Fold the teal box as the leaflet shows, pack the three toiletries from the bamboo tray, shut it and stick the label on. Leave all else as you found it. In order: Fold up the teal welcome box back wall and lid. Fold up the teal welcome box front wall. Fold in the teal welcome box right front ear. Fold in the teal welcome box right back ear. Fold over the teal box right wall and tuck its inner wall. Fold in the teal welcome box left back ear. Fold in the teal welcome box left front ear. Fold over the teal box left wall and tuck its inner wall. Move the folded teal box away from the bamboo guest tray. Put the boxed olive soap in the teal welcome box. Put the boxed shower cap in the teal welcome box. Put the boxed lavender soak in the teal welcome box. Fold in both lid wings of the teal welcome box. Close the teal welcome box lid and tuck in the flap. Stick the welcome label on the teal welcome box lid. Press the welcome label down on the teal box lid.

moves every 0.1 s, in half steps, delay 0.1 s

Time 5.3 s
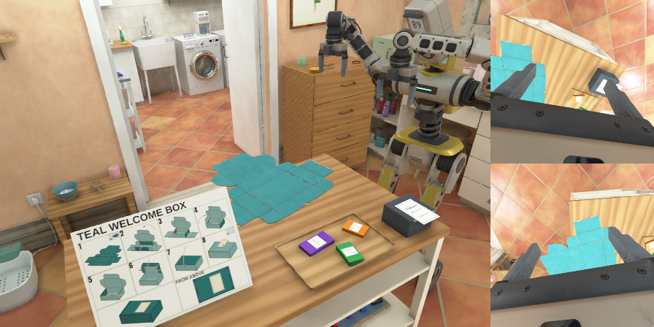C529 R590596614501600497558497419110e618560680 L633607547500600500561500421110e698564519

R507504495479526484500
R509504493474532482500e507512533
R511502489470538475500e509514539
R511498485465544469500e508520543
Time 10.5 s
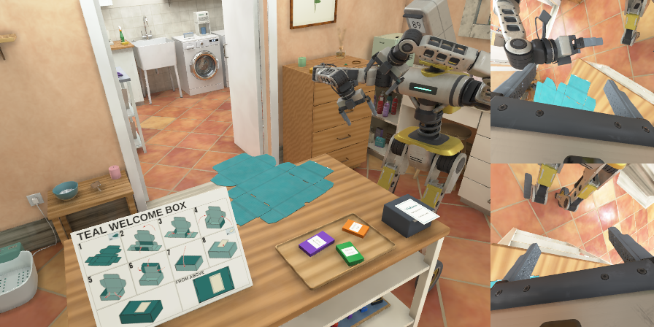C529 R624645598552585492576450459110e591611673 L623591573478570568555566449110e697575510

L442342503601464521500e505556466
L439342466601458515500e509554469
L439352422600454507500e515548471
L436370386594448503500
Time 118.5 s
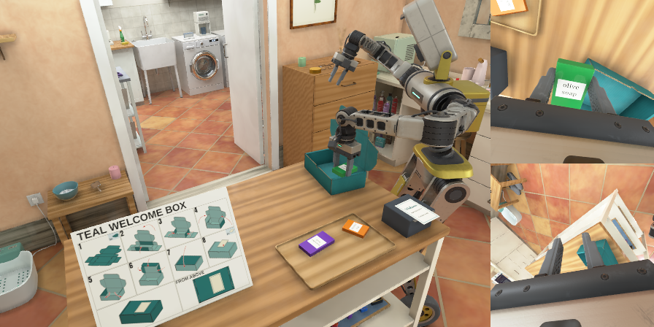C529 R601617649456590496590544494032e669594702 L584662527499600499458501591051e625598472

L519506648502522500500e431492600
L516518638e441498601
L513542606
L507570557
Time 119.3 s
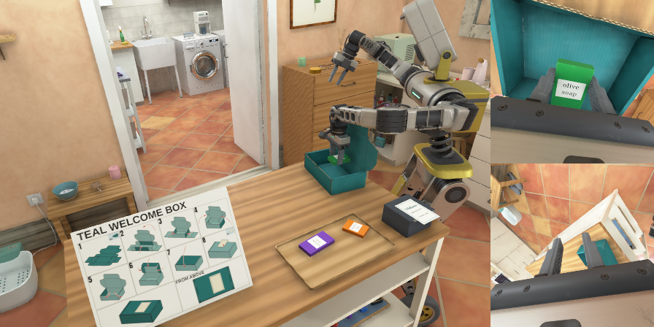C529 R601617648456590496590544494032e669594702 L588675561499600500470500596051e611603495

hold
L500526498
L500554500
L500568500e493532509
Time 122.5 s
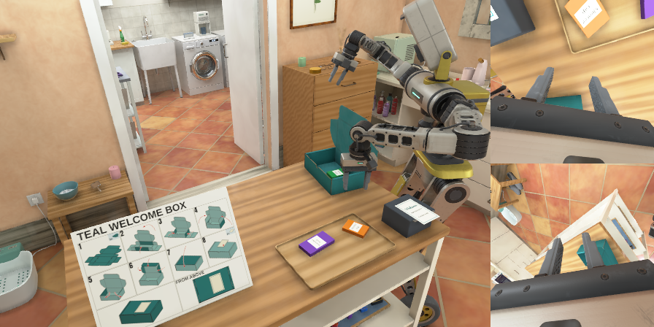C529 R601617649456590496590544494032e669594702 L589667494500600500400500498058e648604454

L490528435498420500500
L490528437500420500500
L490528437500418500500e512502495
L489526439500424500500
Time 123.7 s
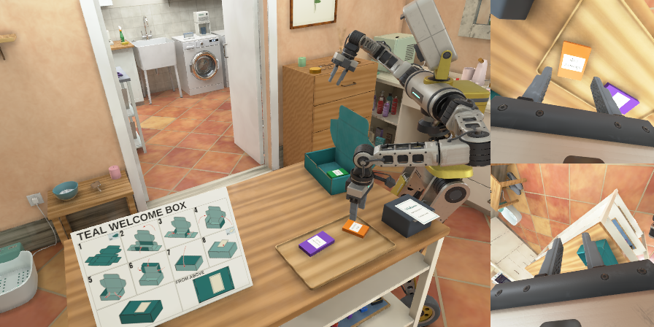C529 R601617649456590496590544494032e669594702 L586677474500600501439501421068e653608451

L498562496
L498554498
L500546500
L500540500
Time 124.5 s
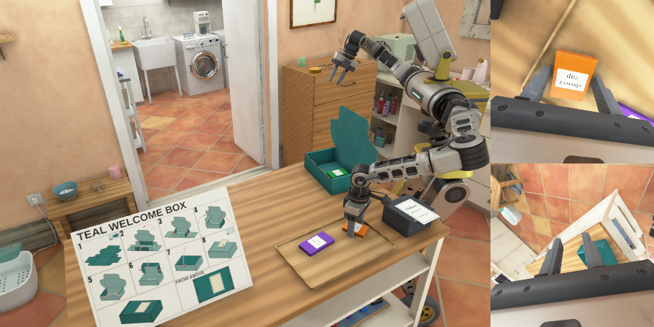C529 R601617649456590496590544494032e669594702 L585694473500600500438500422068e649611453

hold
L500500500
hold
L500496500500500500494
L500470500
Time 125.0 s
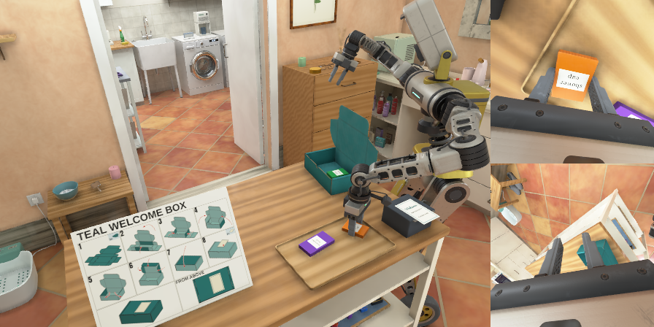C529 R601617649456590496590544494032e669594702 L585693473501600500438500422053e649611453

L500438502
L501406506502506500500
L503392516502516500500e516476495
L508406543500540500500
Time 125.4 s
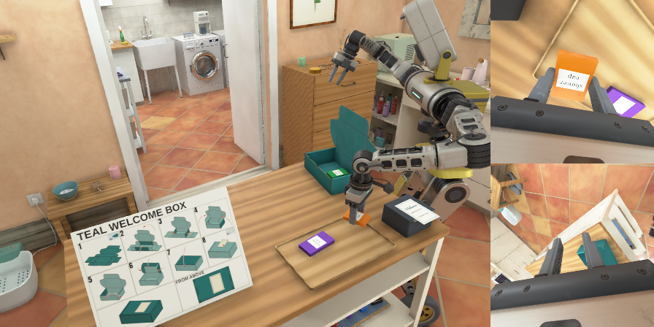C529 R601617648456590496590544494032e669594702 L586675475500600501434500425054e653608451

L512432571498566500504
L514458586498580498500
L512476589500582498504
L510484593502582498500
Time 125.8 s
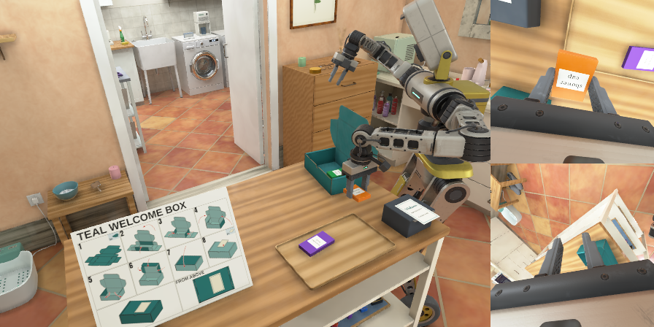C529 R601617649456590496590544494032e669594702 L588665491500600500405500470053e649605453

L507486601502582500500e453478526
L502488613500582500500e438468541
L495490624500580500500
L484494633500574500500
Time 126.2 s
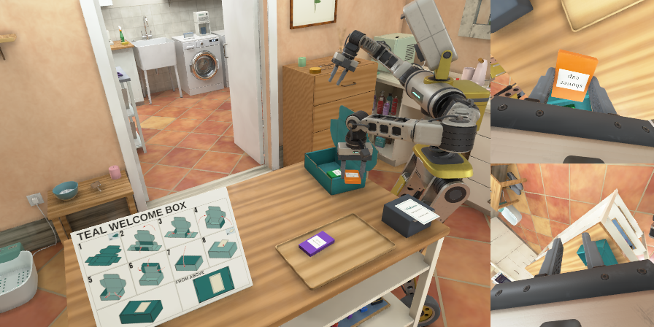C529 R601617648456590496590544494032e669594702 L589662512500600499403500523053e641601458

L476496636502568500500
L471500640502564500500e415484597
L469500640502560500500
L469500640502560500500
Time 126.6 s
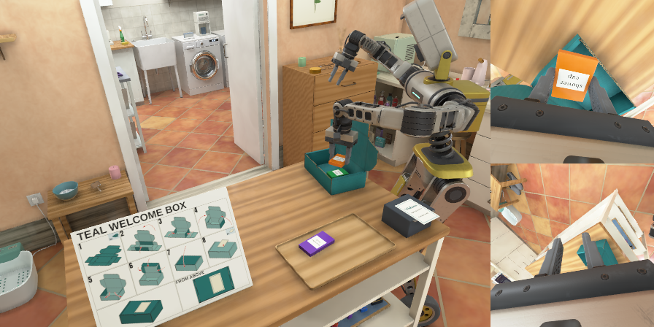C529 R601617648456590496590544494032e669594702 L584662541500600499426501567053e622597477

L469502638502560500500
L470512628502556502500e455510616
L474528612500550502500e468518608
L482556571500530502500e479534572
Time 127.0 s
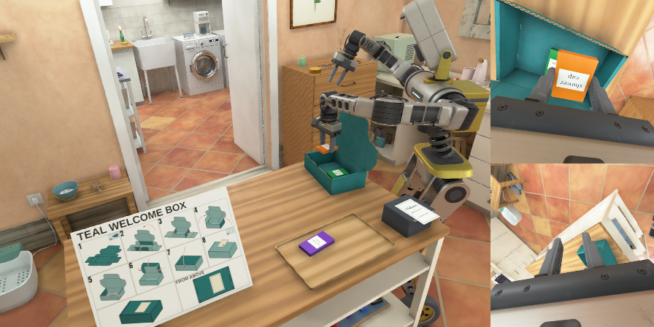C529 R601617649456590496590544494032e669594702 L578665572501600499465501594053e608599508

L491574529502512502500e489540531
L496554502
L496520498
L498502498
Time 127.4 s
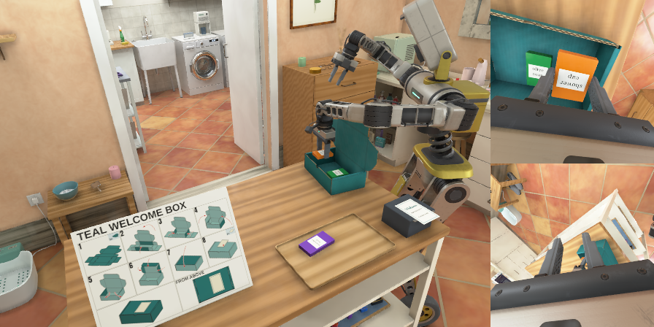C529 R601617648456590496590544494032e669594702 L577675576500600500471500596053e606605512

hold
L500504498
L498526502
L496552504500502500500
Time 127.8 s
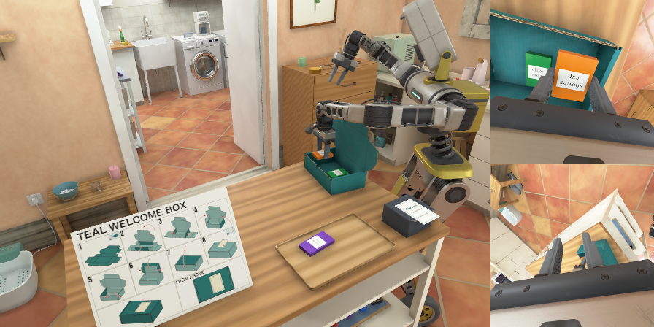C529 R601617649456590496590544494032e669594702 L577676576500600500470500596053e606605512

L498566504
L498568502
L500558500e499526508
L500544500
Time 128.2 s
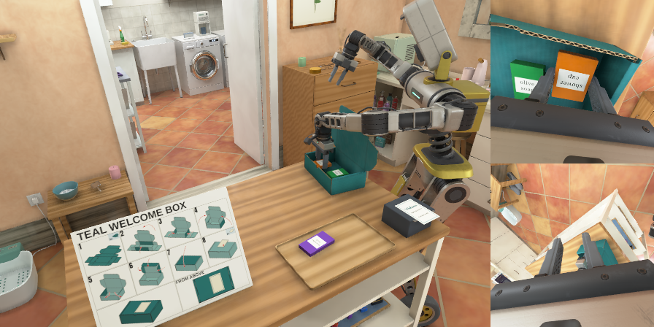C529 R601617649456590496590544494032e669594702 L576690577500600500471500596053e606612514

L500522500
hold
hold
L500500500500500500510
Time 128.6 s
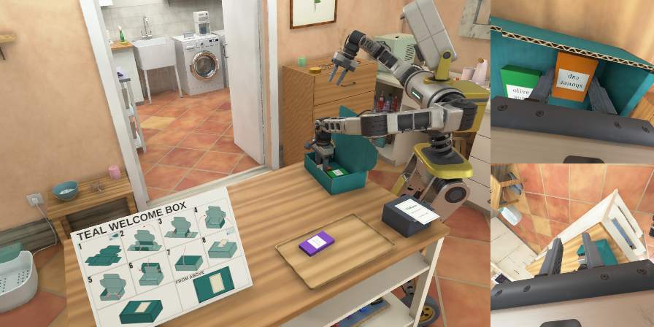C529 R601617649456590496590544494032e669594702 L577694577500600500471500596053e606615515

L500500500500500500508
L500492500
L500450500
L500406500
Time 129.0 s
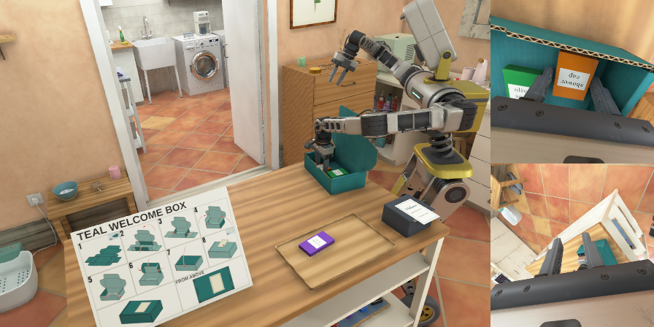C529 R601617649456590496590544494032e669594702 L577692577500600500471500596061e606615515

L498382498e505434484
L497384486
L490408437
L482438386500494498500
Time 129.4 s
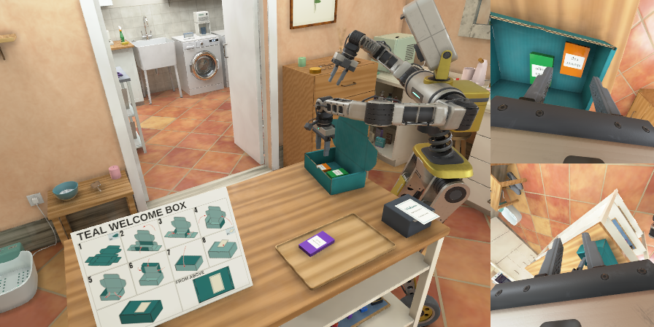C529 R601617649456590496590544494032e669594702 L575666571499600500471500596061e607601507

L475468351500474498500e536482391
L474486347500452500500e541490397
L478494369498432500500e539494419
L482498394498418498500e533498441
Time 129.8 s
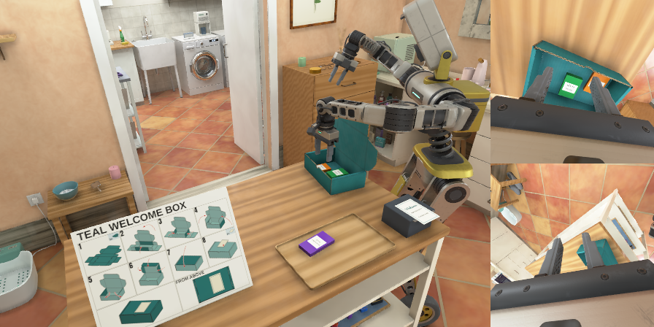C529 R601617648456590496590544494032e669594702 L570662541500600500442499582061e616598485

L484500414500414498500e528502454
L487502423500414500500e526500462
L487502424498414500500
L487500426498414500500
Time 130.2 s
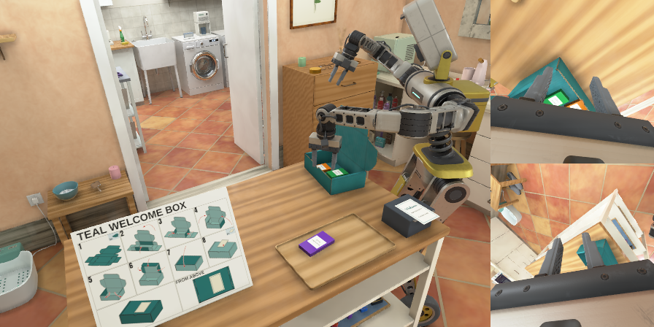C529 R601617649456590496590544494032e669594702 L567662525500600501408500539061e620598478

L487502426498414500500
L487504426500414500500e520500476
L489508427500414500500e520500478
L486510428500414500500e516506481
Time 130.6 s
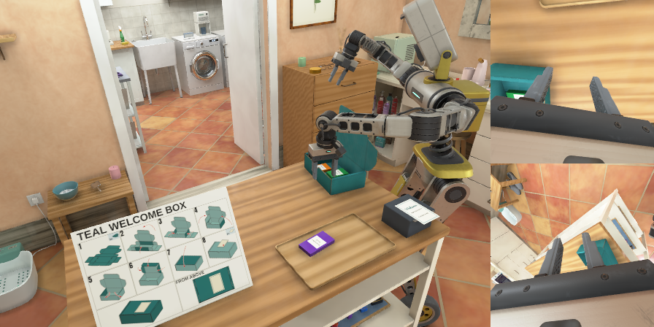C529 R601617649456590496590544494032e669594702 L564662508500600500405500468061e626599471

L487516426500414500500e514510483
L487518426500414500500e513508485
L489520427500414500500e509508489
L489522427498414500500e507512491
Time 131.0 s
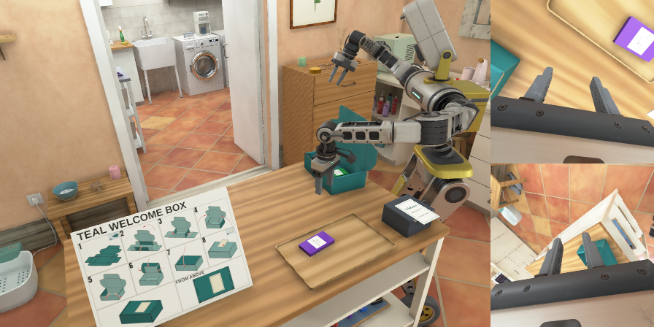C529 R601617649456590496590544494032e669594702 L561666492500600501444501417061e628601468

L487524426498414500500e505510494
L487524426500414500500
L489526427500414500500
L488526429500414500500
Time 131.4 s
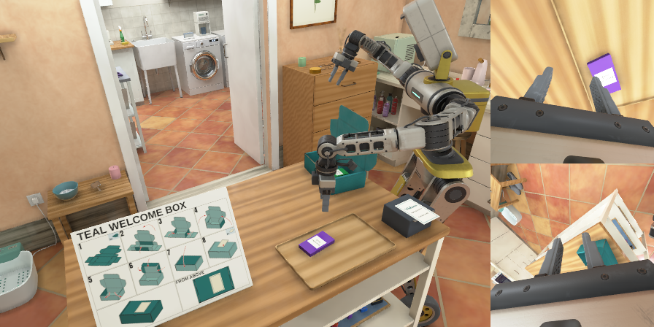C529 R601617649456590496590544494032e669594702 L559671478500600500496500400061e629603467

L486524428500414500500
L486522432500420502500
L492514457498450502500
hold
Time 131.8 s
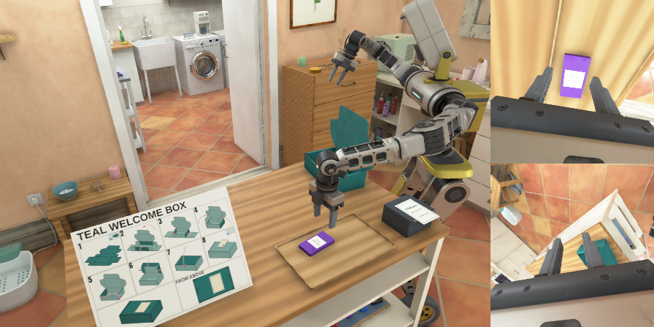C529 R601617648456590496590544494032e669594702 L556676463500600500555500417061e627608468

hold
L500500500
L500506498500500500509e500496502
L502530496e496504504
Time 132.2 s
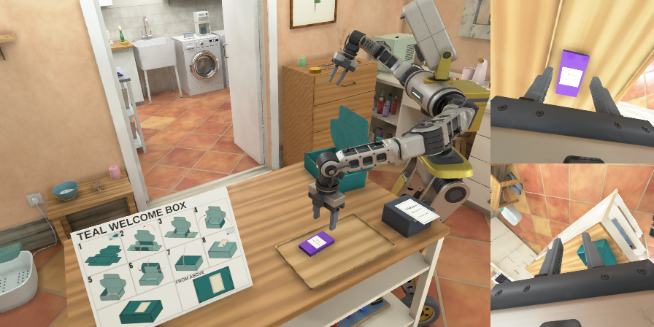C529 R601617649456590496590544494032e669594702 L556676463500600500556500417061e627608468

L503554494500502500500
L503562494
L500554496
L500546498
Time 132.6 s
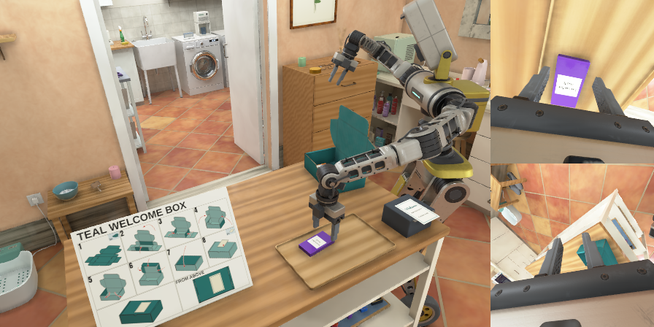C529 R601617648456590496590544494032e669594702 L556687462500600500555500417070e626611470

L500540500
L500524500
hold
L500500500
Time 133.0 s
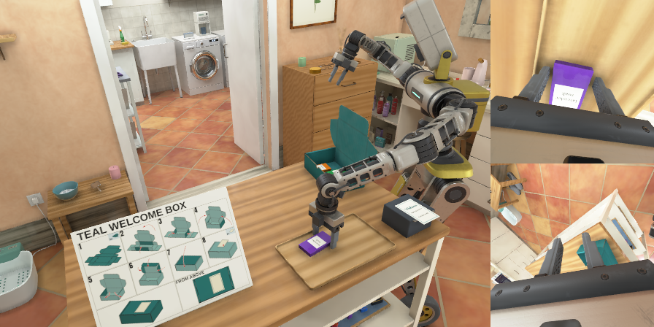C529 R601617649456590496590544494032e669594702 L556694462500600500555500417070e624616471

hold
L500500500500500500479
hold
hold
hold
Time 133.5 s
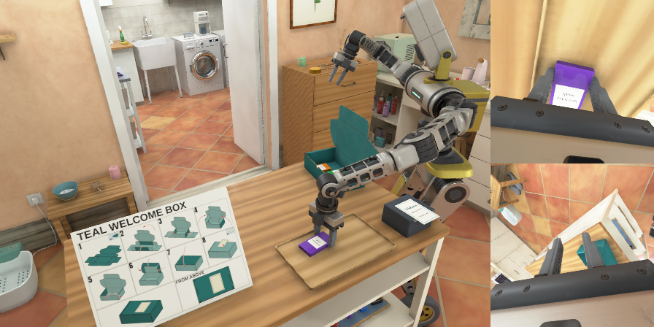C529 R601617649456590496590544494032e669594702 L556694462500600500555500417055e624616471

L500494500500500500493
L500468500500500500504
L500434500
L502400504500508500500
L503386512500522500500e519444486
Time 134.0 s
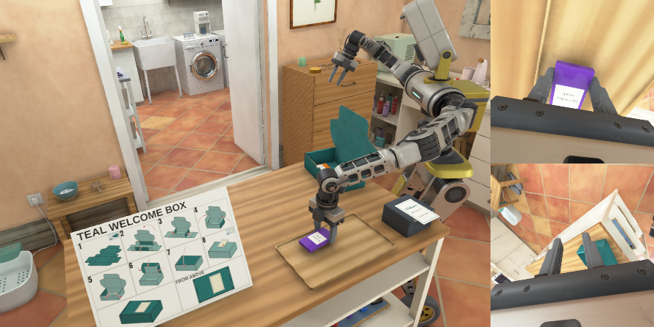C529 R601617649456590496590544494032e669594702 L557684462500600500555500416055e627610468

L508408527500548500500e517454488
L512442541500572498500e513470491
L514470545500582498500e515482491
L514484545500584500500e511490491
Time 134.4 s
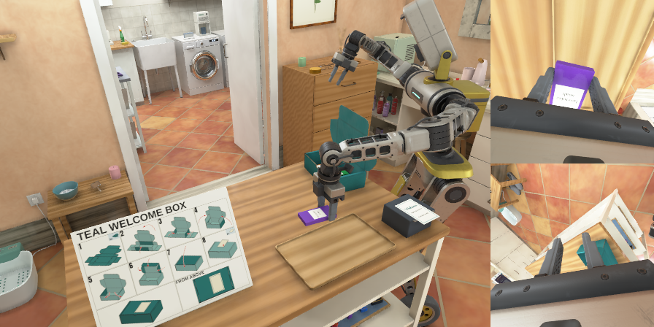C529 R601617649456590496590544494032e669594702 L558668467500600500525500403055e630603466

L516490548500584500500e509492493
L514488547500584500500
L514488547500586500500
L514488547500586498500
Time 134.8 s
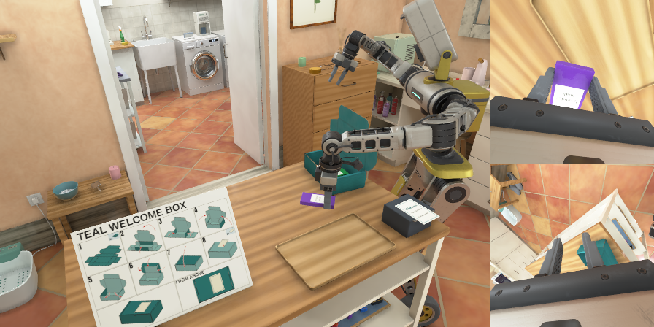C529 R601617649456590496590544494032e669594702 L561665477500600500463500407055e632601465

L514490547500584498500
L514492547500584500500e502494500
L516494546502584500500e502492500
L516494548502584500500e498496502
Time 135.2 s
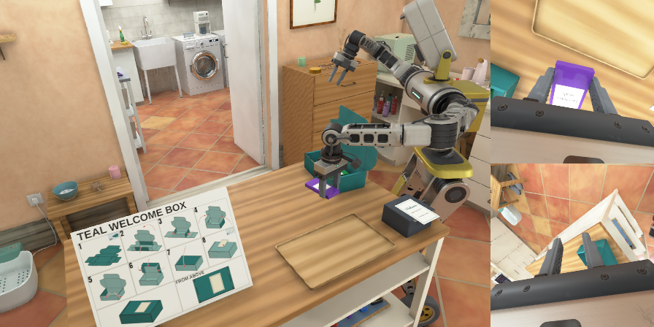C529 R601617649456590496590544494032e669594702 L565662488500600500411500454055e632600464

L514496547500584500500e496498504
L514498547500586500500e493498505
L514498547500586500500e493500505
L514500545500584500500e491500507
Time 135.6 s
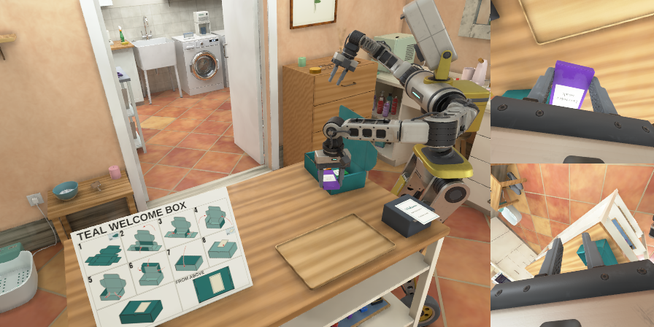C529 R601617649456590496590544494032e669594702 L568662498500600500401500515055e631600465

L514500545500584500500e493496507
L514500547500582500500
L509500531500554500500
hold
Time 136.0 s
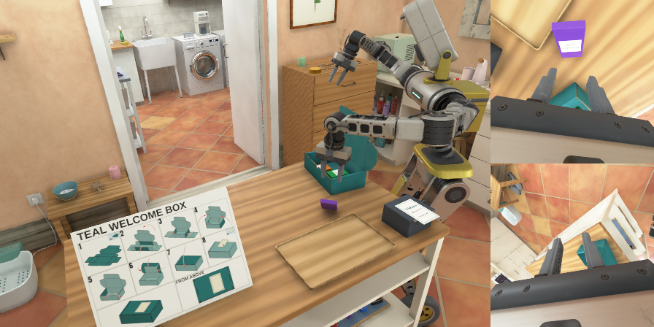C529 R601617649456590496590544494032e669594702 L571662508500600500427500568049e630600467

L500500500
L500500498500500500523
L488512483494490495500
L472530457487474491500
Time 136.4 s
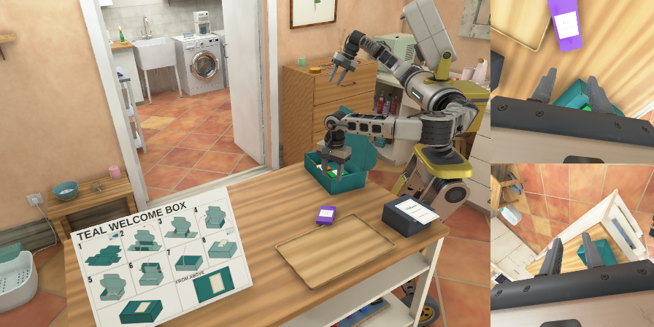C529 R601617649456590496590544494032e669594702 L571662509500600500430500571061e630600467

L463542442481464486500
L461544438479460486500
L463542438479460486500
L463542440481462486500
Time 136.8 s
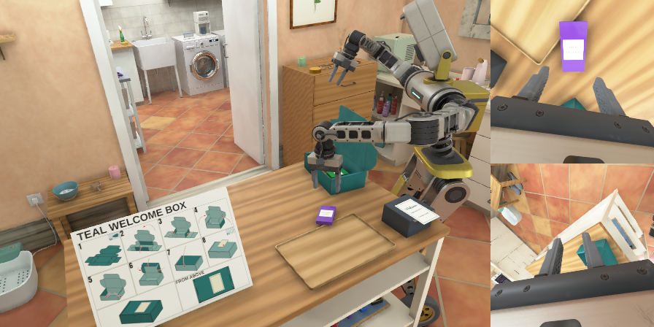C529 R601617649456590496590544494032e669594702 L563670496512598487414517548072e621604476

L474530457487474491500
L488514483
hold
L500498500498500502500
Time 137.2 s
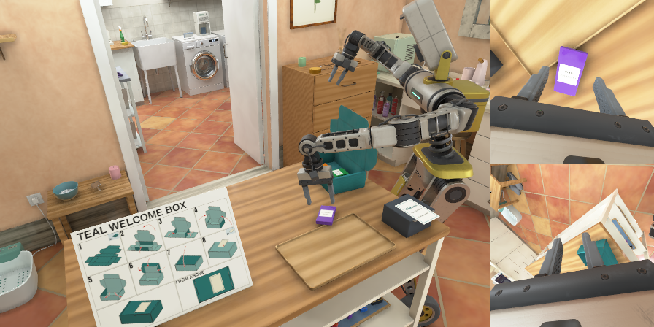C529 R601617649456590496590544494032e669594702 L559675489520596482409525533072e616607482

hold
hold
L509528493505500512497e521500468
L515556487510502523500e537508443
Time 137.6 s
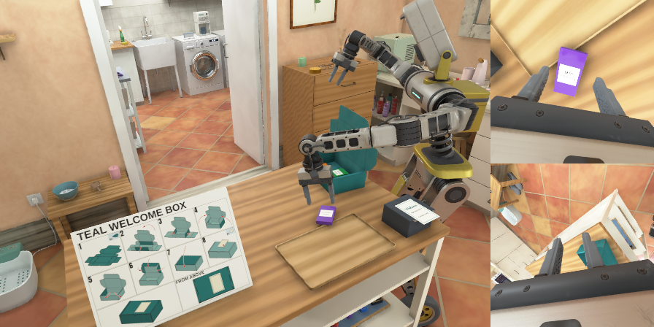C529 R601617649456590496590544494032e669594702 L558676489518597482409523533071e618607480

L515562487510502521500e537516449
L511552491507500513500e521518472
L507546495501500506500e509516489
L502540496
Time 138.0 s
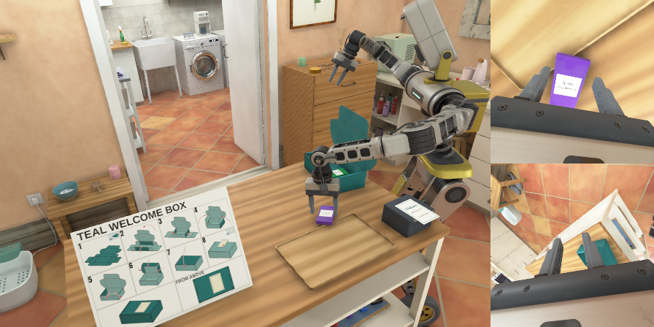C529 R601617649456590496590544494032e669594702 L561688487506599487407510535069e623611472

L500524498
L500508498
hold
hold
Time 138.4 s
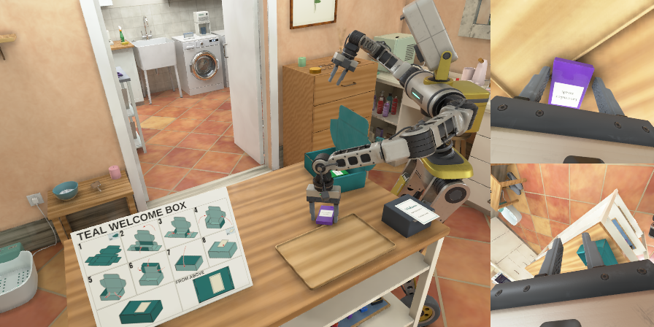C529 R601617649456590496590544494032e669594702 L562692486505599487407510535069e623612473

L500500500500500500477
hold
hold
hold
L500484502502502500500
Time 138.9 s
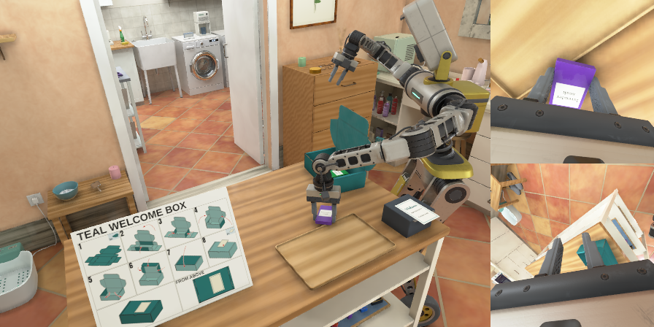C529 R601617649456590496590544494032e669594702 L562692486505599487407510535055e623612473

L502460502504504502500
L503430506508506503500
L505408512514512503500
L511402529516522503500e528462476
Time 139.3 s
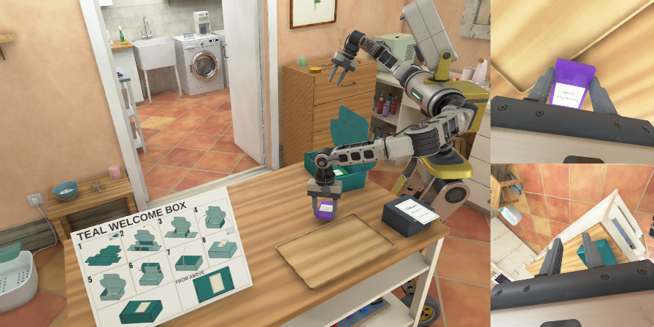C529 R601617649456590496590544494032e669594702 L562682487503600491408506539055e627607468

L519410552514532503500e526460482
L529432581510538503500
L537460602506544501500
L542480612502546498500
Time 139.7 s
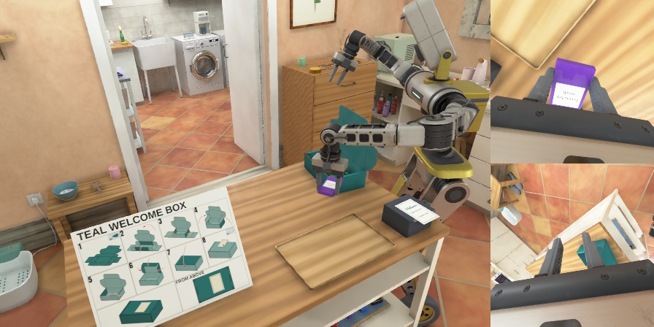C529 R601617649456590496590544494032e669594702 L567665500499600500420500560055e630601466

L542486616500546498500e475484528
L540492618500548500500e469482537
L540494618500548500500e462486547
L536504614502544498500e461492549
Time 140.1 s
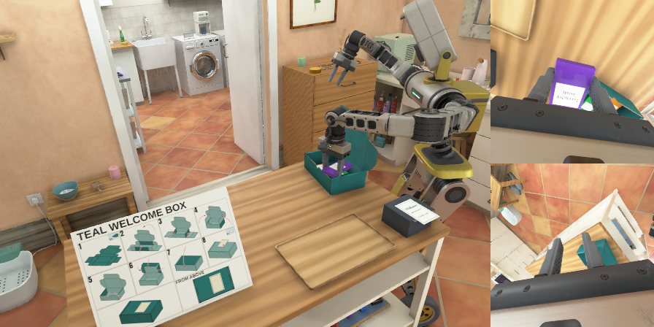C529 R601617649456590496590544494032e669594702 L575662522500600499442500582055e626598472

L533520603502542498500
L525544579502532500500
L512570541500516500500
L505566512
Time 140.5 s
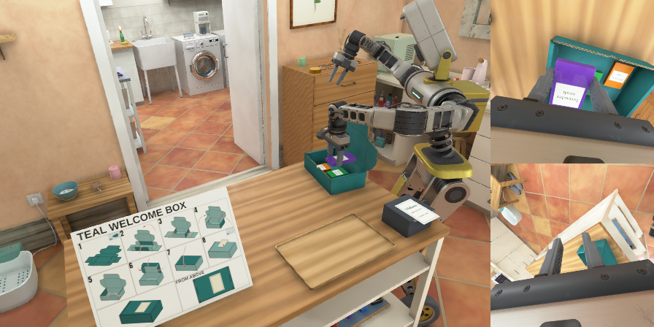C529 R601617649456590496590544494032e669594702 L582668545500600500470500596055e616601483

L500534500
hold
hold
hold
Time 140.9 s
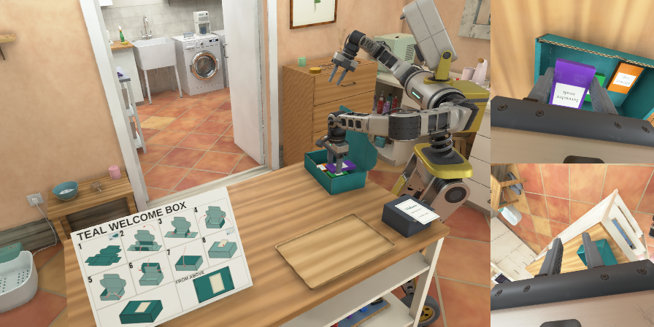C529 R601617649456590496590544494032e669594702 L582675545500600500471500596055e616603484

L500526500
L502554500
L502570500e493530505
L500568500e493528507
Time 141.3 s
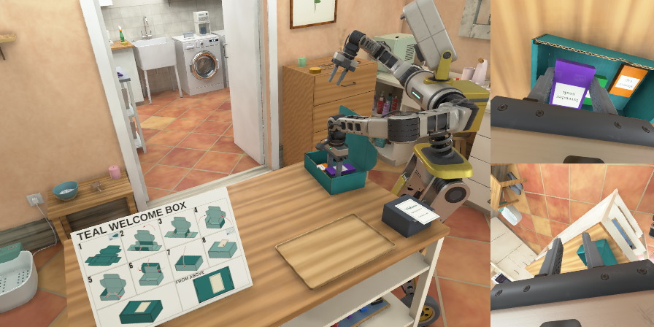C529 R601617649456590496590544494032e669594702 L583683545500600500471500596055e615607485

L500556500e495522506
L500542500e495518508
L500522500
hold
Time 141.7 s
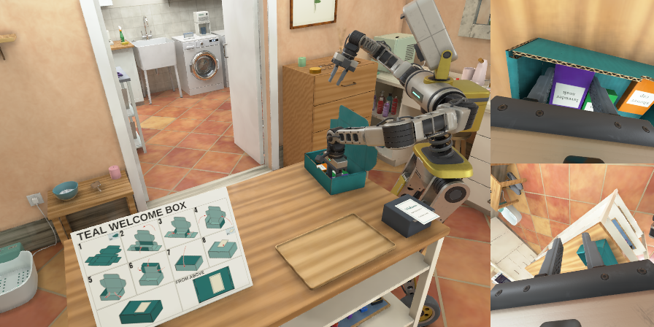C529 R601617649456590496590544494032e669594702 L583694545500600500471500596055e614612486

hold
hold
L500500500500500500510
L500500500500500500507
